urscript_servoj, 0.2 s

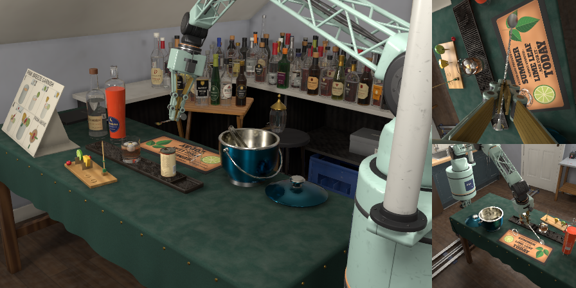R joints 18 68 53 18 64 -3, 1033 -219 939, 2 29 -96, -39 -88 -27, 3. Torso joints 236. Base. Camera -292 931 1470, 65 -68 -35, -72 -70 1
servoj([0.3087, 1.1863, 0.9258, 0.3196, 1.1208, -0.0528])
rq_move(250)
set_torso([0.236])
set_base([0.000, 0.000, 0.0000])

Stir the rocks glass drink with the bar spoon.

servoj([0.3153, 1.2108, 0.8356, 0.4105, 1.2886, 0.0616])
rq_move(255)
set_base([0.000, 0.000, -0.0002])
